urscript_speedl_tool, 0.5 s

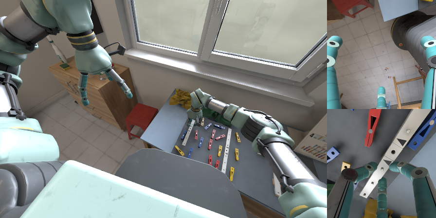R 198 638 410, 6 100 -3, -88 7 47, 27, tips 0 -17 150, 20 13 147, -20 13 147. L -199 260 307, 0 100 0, 96 0 -28, 142, tips 0 82 147, 71 -41 147, -71 -41 147. Base. Camera 678, 0 76 64, 100 0 0

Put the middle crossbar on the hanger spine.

speedl(in_tool([0.002, -0.014, -0.023, 0.00, 0.00, -0.04]), a=5) # right
rq_move(233) # right
set_thumb([0.000, 0.000, 0.000]) # right
set_index([0.000, 0.000, 0.000]) # right
set_middle([0.000, 0.000, 0.000]) # right
speedl(in_tool([0.000, 0.000, 0.000, 0.00, 0.00, 0.00]), a=5) # left
rq_move(0) # left
set_thumb([0.000, 0.000, 0.000]) # left
set_index([0.000, 0.000, 0.000]) # left
set_middle([0.000, 0.000, 0.000]) # left
set_base([0.000, 0.000, 0.000])
